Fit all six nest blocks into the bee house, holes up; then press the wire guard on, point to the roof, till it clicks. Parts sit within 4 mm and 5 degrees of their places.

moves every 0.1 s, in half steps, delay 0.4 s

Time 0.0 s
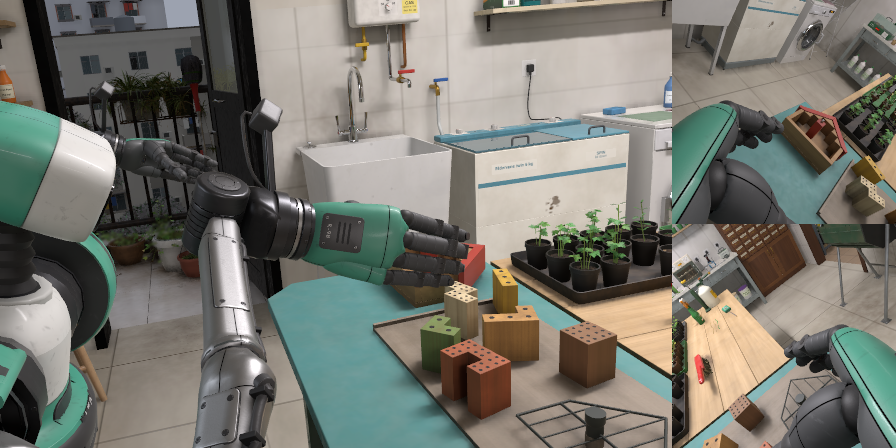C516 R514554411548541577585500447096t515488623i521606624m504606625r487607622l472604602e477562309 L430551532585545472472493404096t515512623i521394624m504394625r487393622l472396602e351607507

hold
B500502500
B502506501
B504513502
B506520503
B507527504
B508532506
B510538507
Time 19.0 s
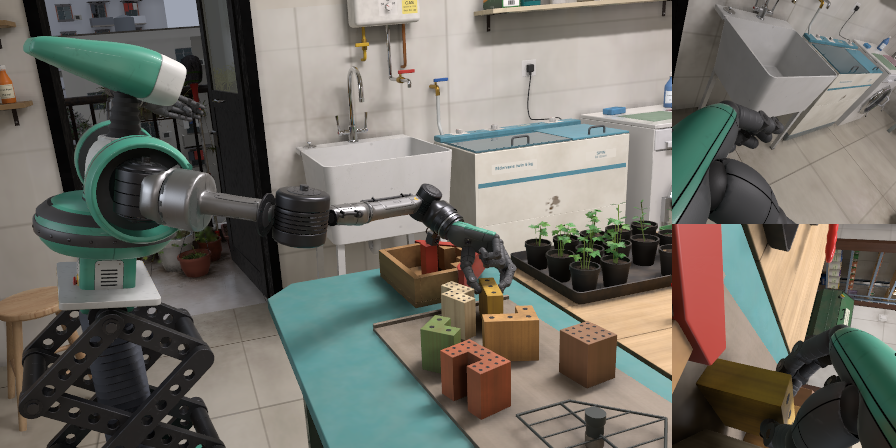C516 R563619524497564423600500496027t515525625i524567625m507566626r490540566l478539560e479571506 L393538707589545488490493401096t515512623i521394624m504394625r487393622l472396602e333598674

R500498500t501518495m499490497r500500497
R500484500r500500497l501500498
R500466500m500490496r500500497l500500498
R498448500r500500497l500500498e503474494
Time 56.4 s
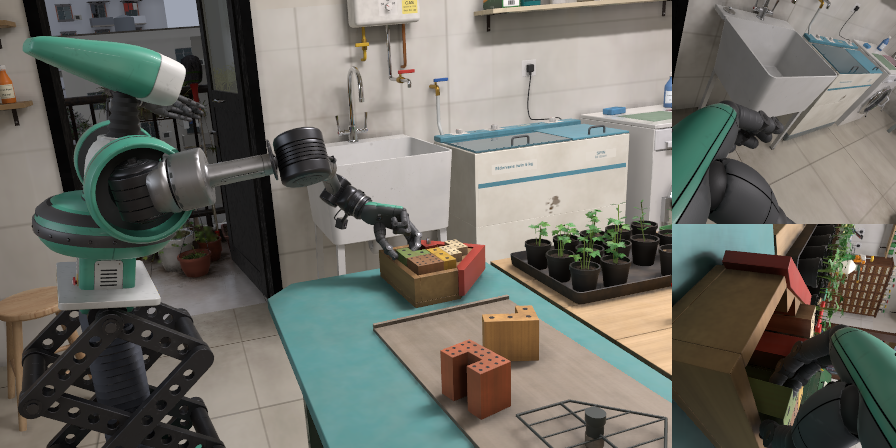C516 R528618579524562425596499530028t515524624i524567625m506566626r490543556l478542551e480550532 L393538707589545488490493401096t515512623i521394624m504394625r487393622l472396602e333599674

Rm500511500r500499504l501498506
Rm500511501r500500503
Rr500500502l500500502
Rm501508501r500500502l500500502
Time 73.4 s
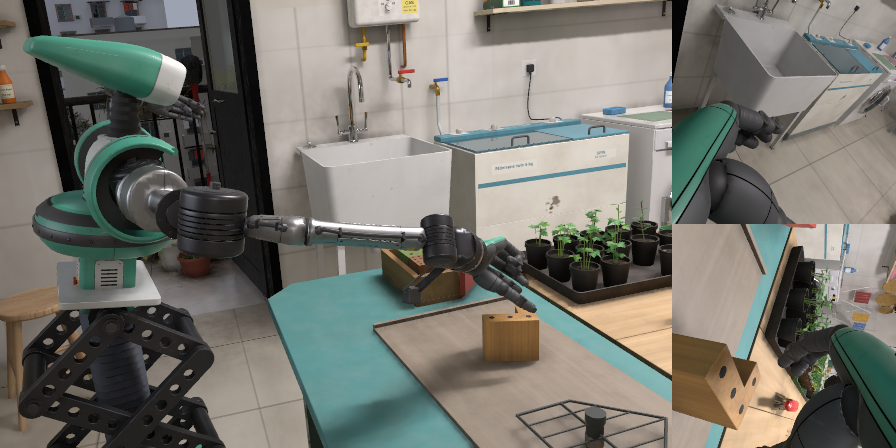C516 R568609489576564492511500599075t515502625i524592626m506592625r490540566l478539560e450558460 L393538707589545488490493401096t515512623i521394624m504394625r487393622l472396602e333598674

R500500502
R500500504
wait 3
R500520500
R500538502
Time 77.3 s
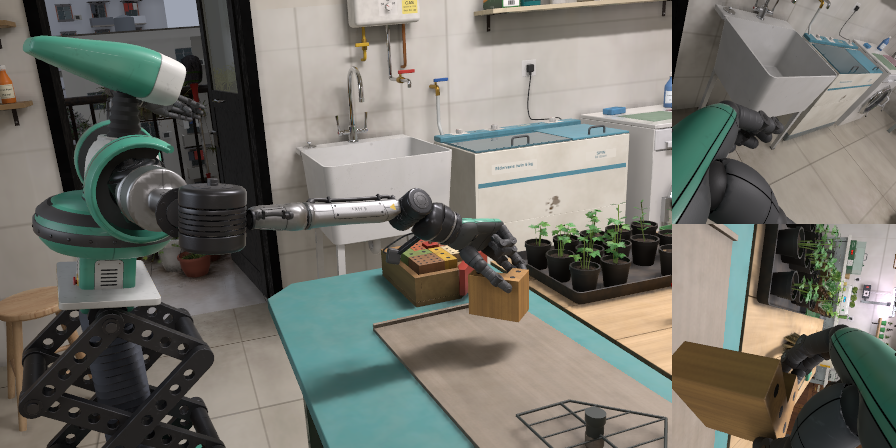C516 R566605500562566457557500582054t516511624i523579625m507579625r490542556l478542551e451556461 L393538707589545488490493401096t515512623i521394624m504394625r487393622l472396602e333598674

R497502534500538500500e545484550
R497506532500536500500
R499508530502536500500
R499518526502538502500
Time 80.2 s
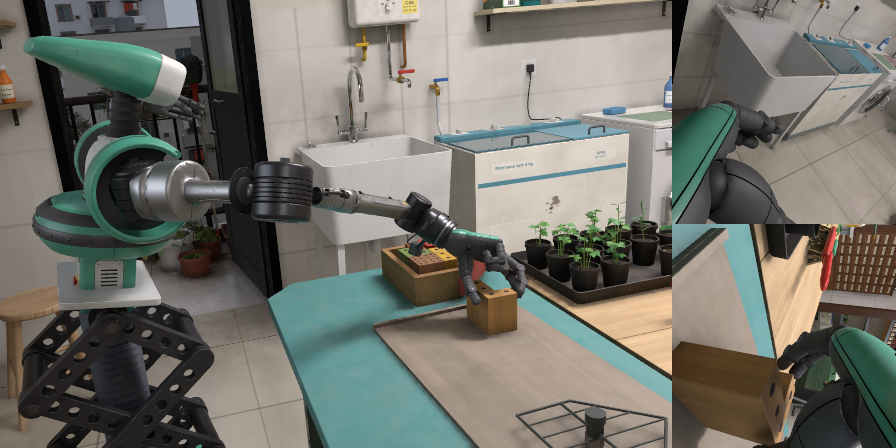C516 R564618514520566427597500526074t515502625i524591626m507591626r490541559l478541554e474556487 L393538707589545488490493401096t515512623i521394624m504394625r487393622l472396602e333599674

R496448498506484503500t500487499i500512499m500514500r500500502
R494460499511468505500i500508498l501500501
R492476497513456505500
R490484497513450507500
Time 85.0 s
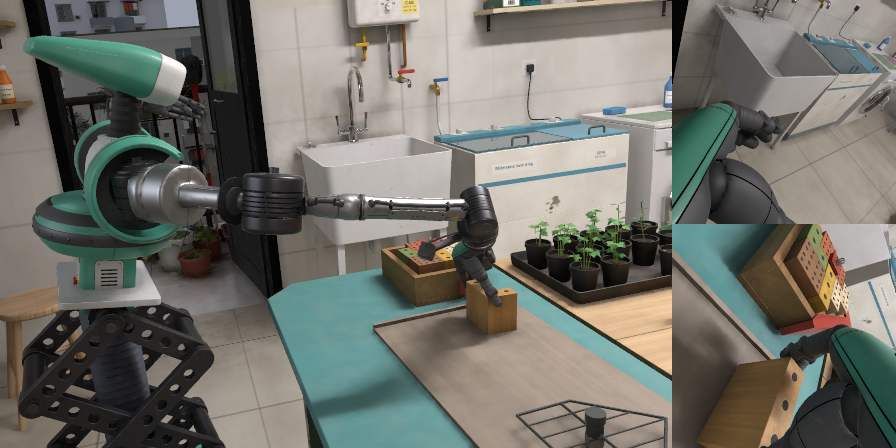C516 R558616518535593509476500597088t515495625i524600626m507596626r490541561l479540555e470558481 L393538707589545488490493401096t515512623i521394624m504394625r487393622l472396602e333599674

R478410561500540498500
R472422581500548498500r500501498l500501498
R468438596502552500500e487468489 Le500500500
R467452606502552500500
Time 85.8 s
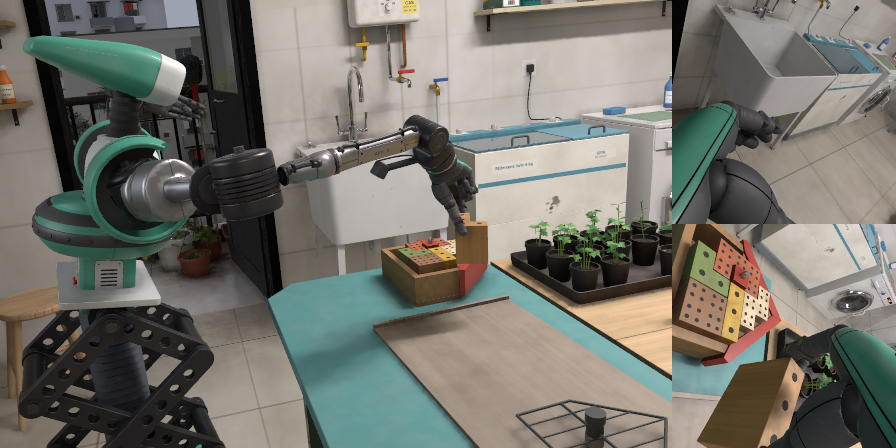C516 R550586541535593490526500597088t515495625i524600626m506595625r490542556l478542551e463546473 L393538707589545488490493401096t515512623i521394624m504394625r487393622l472396602e333598674

R465498612500554498500e536448601
R465504610500554500500t499518502r499501500e532454613
R467514606502554500500
R470520600502554498500
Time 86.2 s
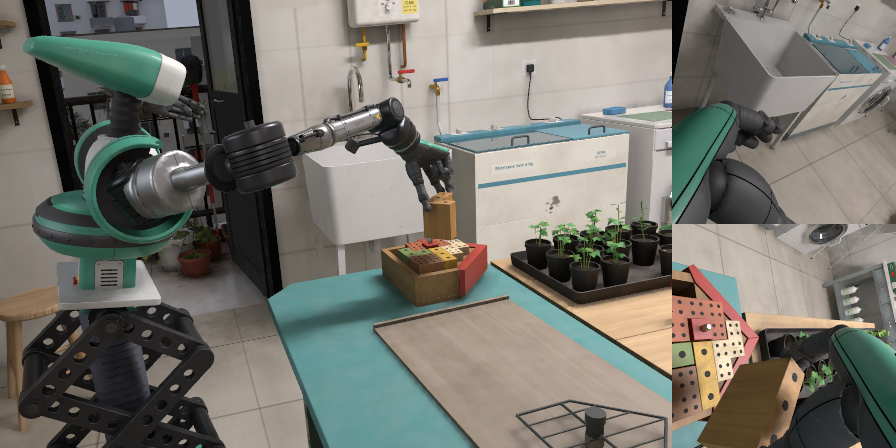C516 R544583562530593479557500582088t515495625i524600626m506595625r490542556l478542551e467540481 L393538707589545488490493401096t515512623i521394624m504394625r487393622l472396602e333598674

R474528583500550500500
R480534560500546500500
R488536535500534500500e501510572
R495534515e500506536
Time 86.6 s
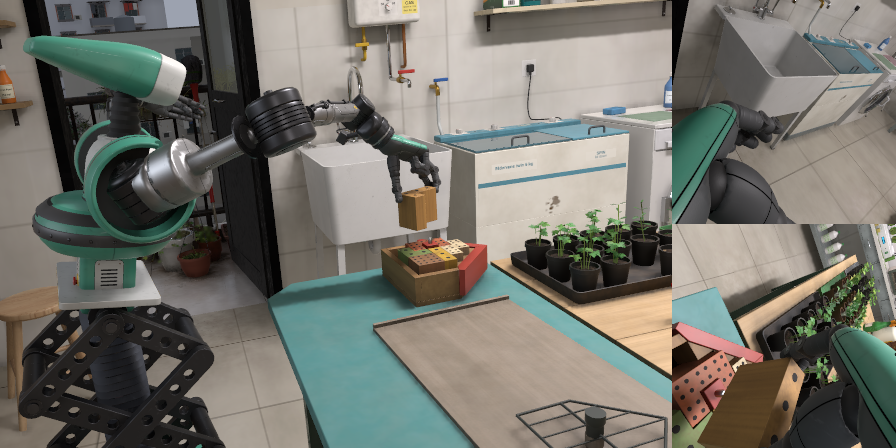C516 R535586587518593467587500549088t515495625i524600626m506595625r490543556l478542551e475530512 L393538707589545488490493401096t515512623i521394624m504394625r487393622l472396602e333598674

R500524500e501504510
Re502504498
hold
hold
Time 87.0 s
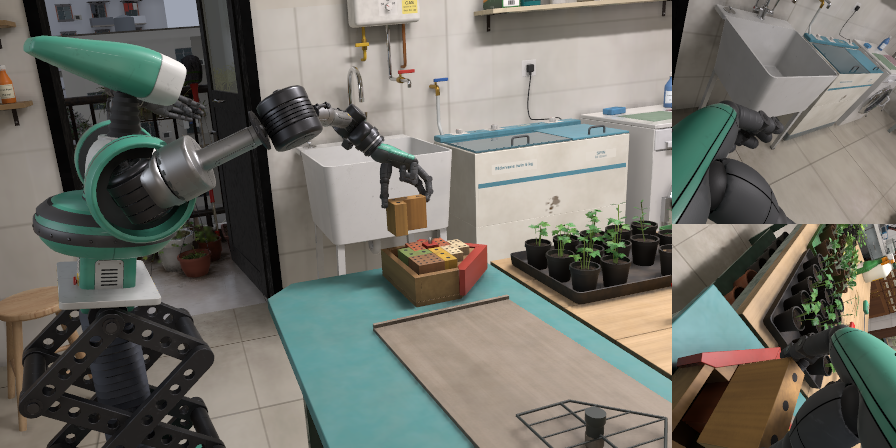C516 R532593596510592463596500526087t515495625i524600626m506595625r490543556l478542551e476532528 L393538707589545488490493401096t515512623i521394624m504394625r487393622l472396602e333598674

hold
hold
hold
Rt498517502i499493502m501489500
R500498498
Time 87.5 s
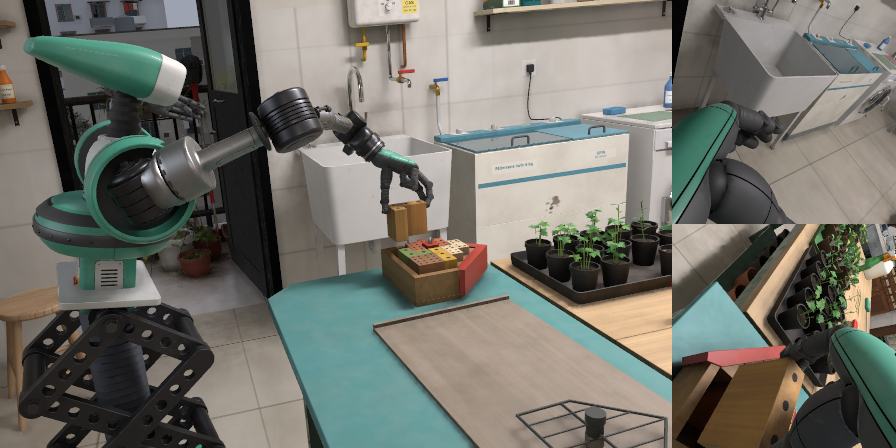C516 R533595596510593463596500527087t515495625i524600626m506595625r490543556l478542551e476532527 L393538707589545488490493401096t515512623i521394624m504394625r487393622l472396602e333598674

hold
hold
hold
R498504502500500498500
R496510504t501518503
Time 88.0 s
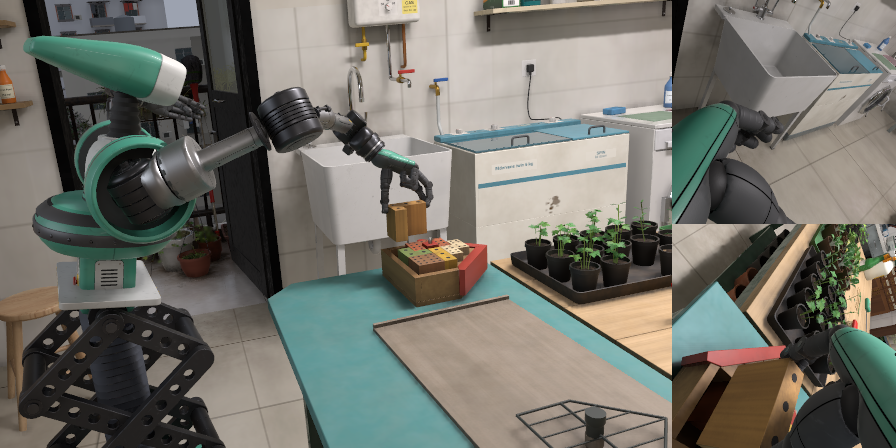C516 R533595596510593464596500527088t514494625i523600626m507595626r490543556l478542551e476532527 L393538707589545488490493401096t515512623i521394624m504394625r487393622l472396602e333598674

R496510502500500498500
R498508500
R500514500
R500522500
R504524498
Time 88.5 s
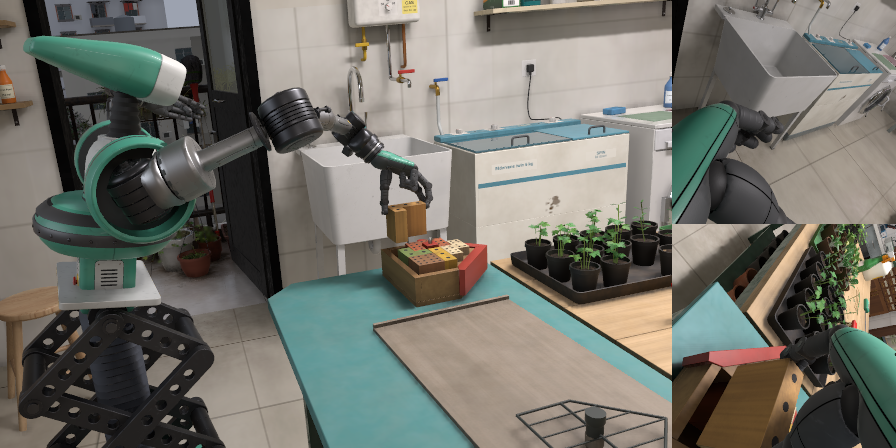C516 R532596596511592463596499527088t514494625i523600626m507594626r490543556l478542551e477533528 L393538707589545488490493401096t515512623i521394624m504394625r487393622l472396602e333598674

R506520495
R504510496
R500502498
hold
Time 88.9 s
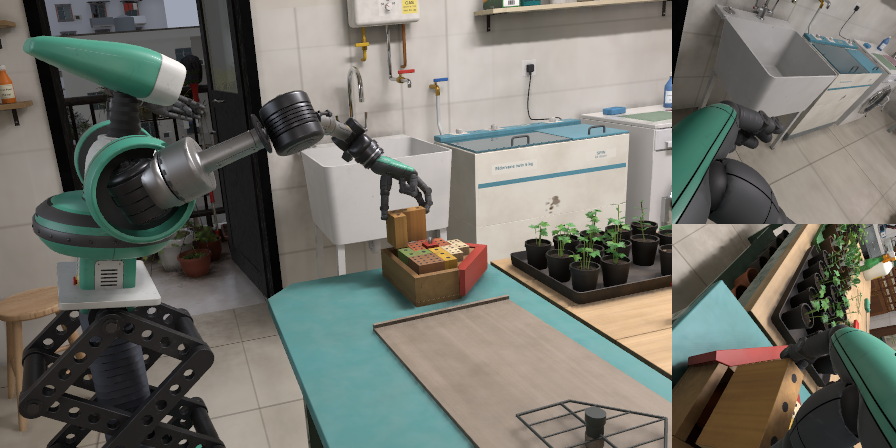C516 R532600596511592463596499527089t514493625i523600626m507594626r490543556l478542551e477535528 L393538707589545488490493401096t515512623i521394624m504394625r487393622l472396602e333598674

Rt502519503i500494502m499490500
hold
R500502500498500500500
R500506500
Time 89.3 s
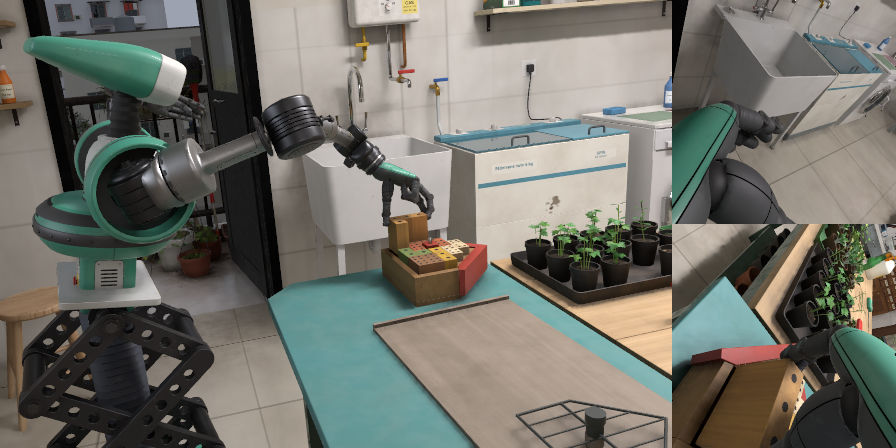C516 R533602596511592463596499527089t514493625i523600626m507594626r490543556l478542551e477536528 L393538707589545488490493401096t515512623i521394624m504394625r487393622l472396602e333598674

R500512500498500500500
R500514500t499518502
R498510500
R500510500
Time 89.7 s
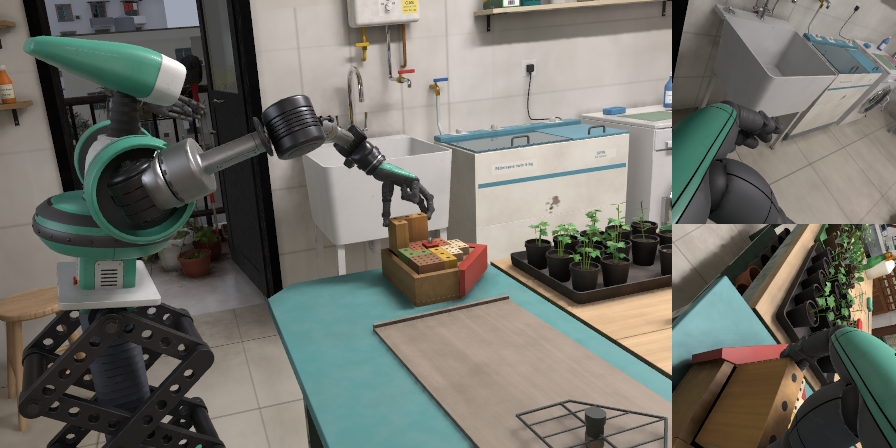C516 R533603596511592463596499527088t516494625i523599626m507595626r490543556l478542551e478536528 L393538707589545488490493401096t515512623i521394624m504394625r487393622l472396602e333598674

hold
hold
R500500498
R500492498
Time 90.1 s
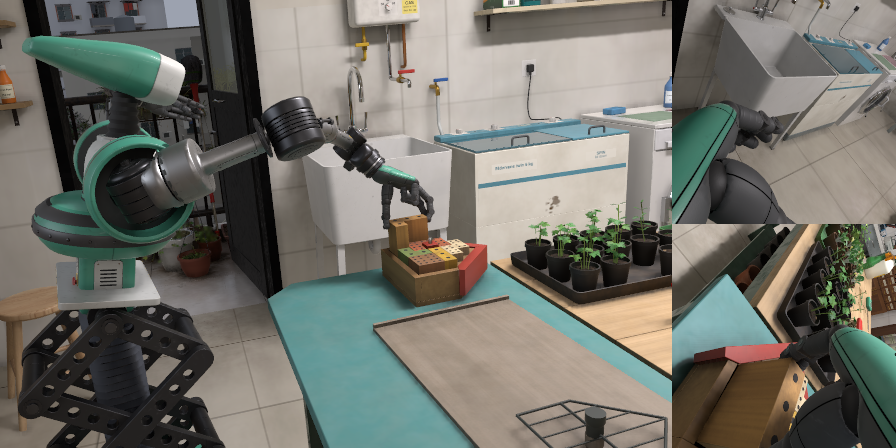C516 R533604596512592463596499527087t515495625i523600626m506595626r490543556l478542551e478537529 L393538707589545488490494401096t515512623i521394624m504394625r487393622l472396602e333598674

R500484500
R500480500
R500486500
R500494500
hold
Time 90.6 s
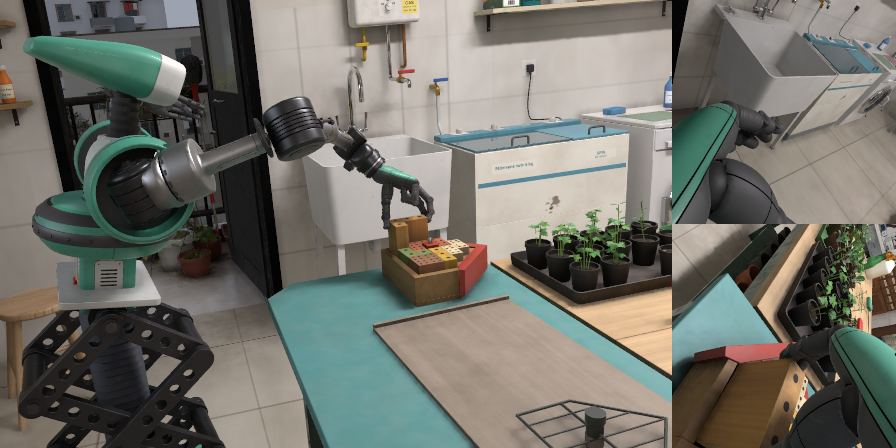C516 R533603596511592462596499527087t515495625i524599626m506595626r490543556l478542551e478536528 L393538707589545488490493401096t515512623i521394624m504394625r487393622l472396602e333599674

hold
hold
R498502500496498500500
R496506500494494501500
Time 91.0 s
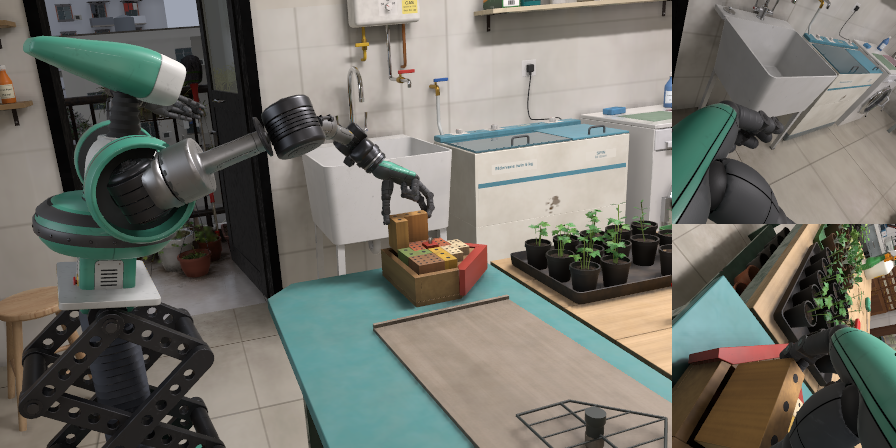C516 R533601596511592462596500527087t515495625i524599626m506595626r490543556l478542551e477536528 L393538707589545488490493401096t515512623i521394624m504394625r487393622l472396602e333598674

Re499494506
hold
R500498500t499517502i499494501
R500500500
hold
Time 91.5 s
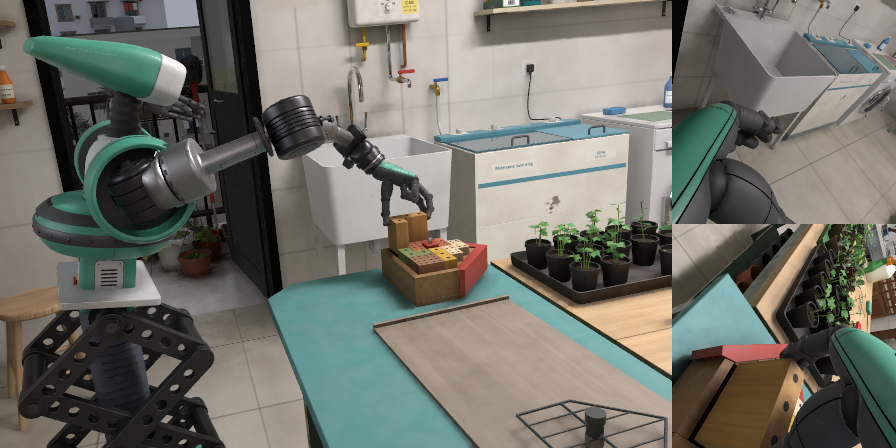C516 R533602596512591460596501529087t515495625i524599626m506595626r490543556l478542551e477535529 L393538707589545488490493401096t515512623i521394624m504394625r487393622l472396602e333599674

hold
R498498500496500500500
R498500500494500499500
R500502500
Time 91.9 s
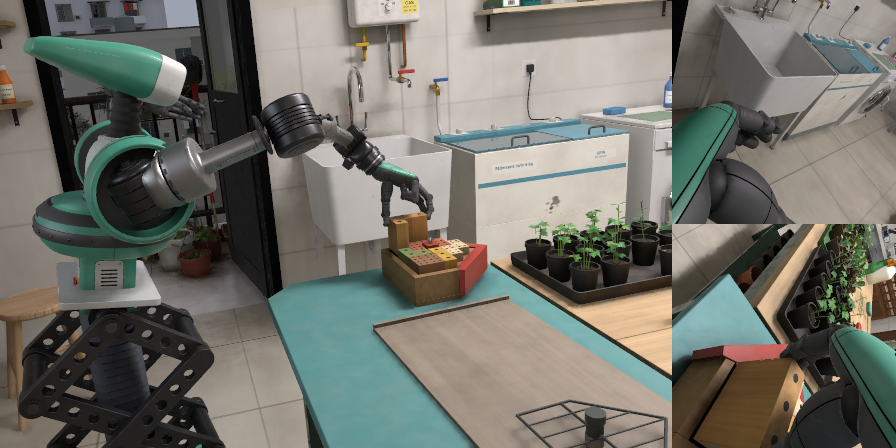C516 R533602596512591460596501529086t515496625i523599626m506595626r490543556l478542551e477535529 L393538707589545488490493401096t515512623i521394624m504394625r487393622l472396602e333598674

R500506500t498517502m501488499
R500512500
R500516500
R500510500
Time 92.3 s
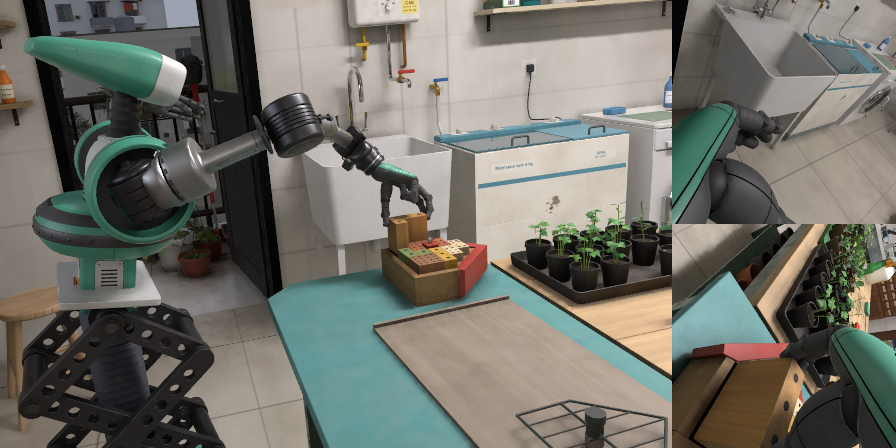C516 R533603596512590458596501529086t515496625i523599626m506595626r490543556l478542551e477535530 L393538707589545488490493401096t515512623i521394624m504394625r487393622l472396602e333598674

hold
hold
R498510498498500498500
R498524498496502496500
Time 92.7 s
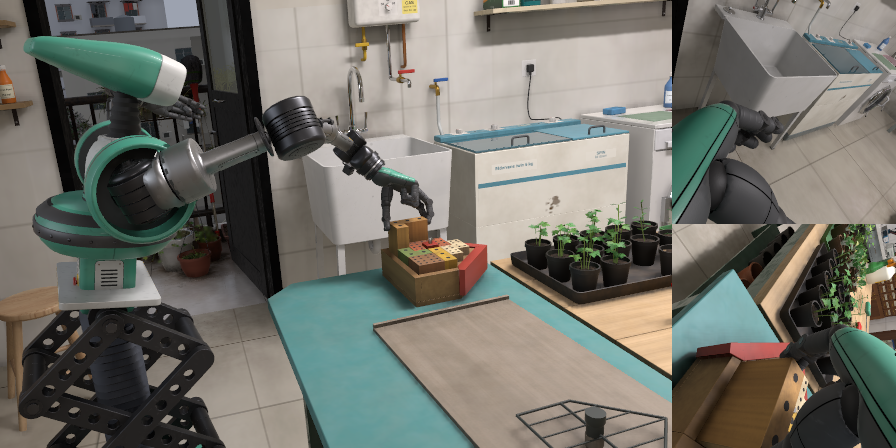C516 R533606596512590458596501529086t514496625i523599626m507595626r490543556l478542551e477536531 L393538707589545488490493401096t515512623i521394624m504394625r487393622l472396602e333598674

R500532500
R500532500
R500528500
R500524500t500512502i500497501m500491499
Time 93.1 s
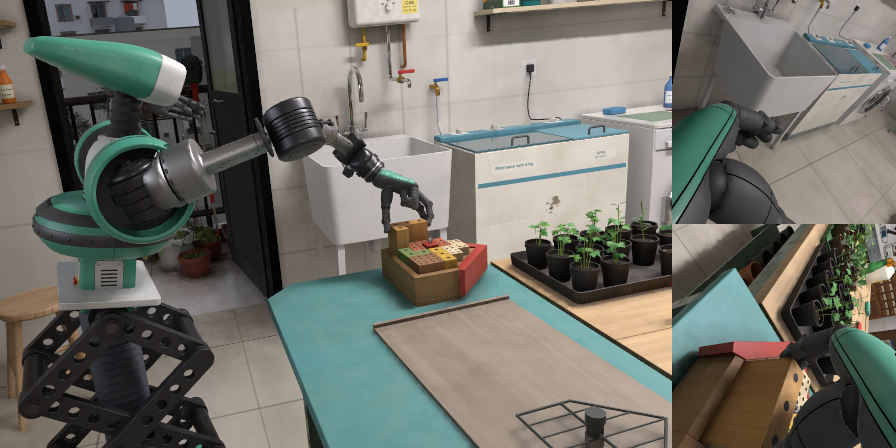C516 R532607595513589457596500529086t514496625i523599626m507595626r490543556l478542551e478537531 L393538707589545488490493401096t515512623i521394624m504394625r487393622l472396602e333598674

R500516500t500504501i500499500m500497500
R498508500t500499500i499500500m500501500
Ri500501500m500502500
Rt500499500i500502500m500502500
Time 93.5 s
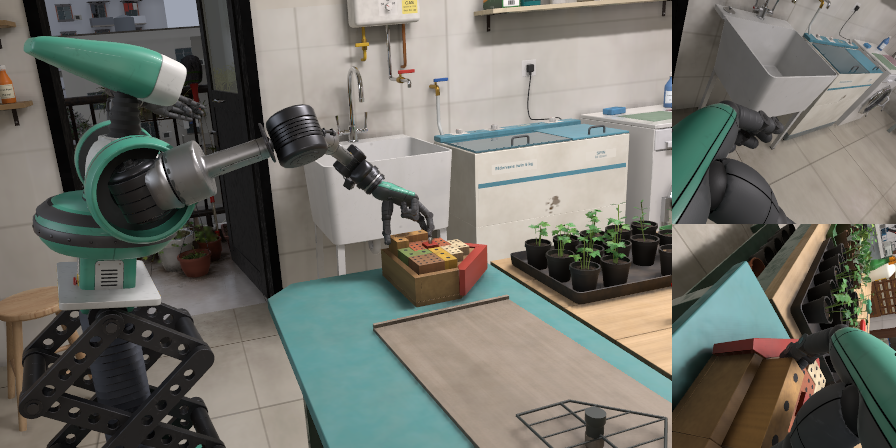C516 R533615596513589456596500528087t514495625i523599626m507595626r490543556l478542551e478541533 L393538707589545488490493401096t515512623i521394624m504394625r487393622l472396602e333599674

Ri500502499m500502500
Rt500498499m500502500
Rt500499500m500504500r500499501l500499501
Rm500503500
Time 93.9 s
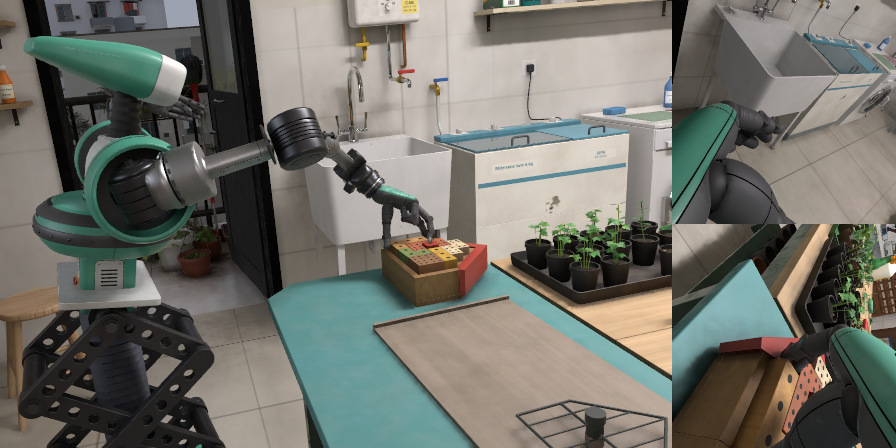C516 R532616596513589456596500528091t514493624i523601626m507597626r490543556l478542551e478542533 L393538707589545488490493401096t515512623i521394624m504394625r487393622l472396602e333598674

R500500498t500501500i501505498m499501499r500499504l501499503
R500490498t501508500m499494499r500498509l501498508
R500472498t500513501m499489500e496480498
R503456490498500498500t500502500m500488500
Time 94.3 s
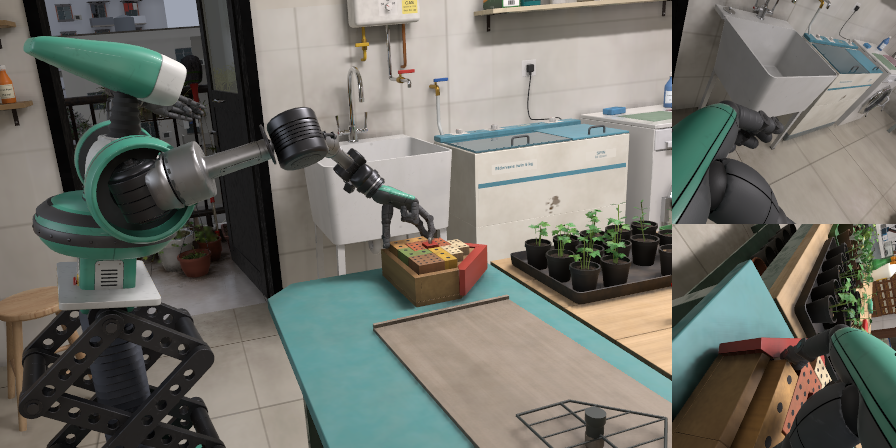C516 R532616596513589456596500528093t514491624i523599626m507601626r490542556l478541551e478542533 L393538707589545488490493401096t515512623i521394624m504394625r487393622l472396602e333599674

R505448473496500496500t500495500m500488500
R512454444496500496500i500504499m500488500
R520468416493500495500t500497500m500488500
R524480399493502495500t500507501i500501500m500501500e496480426
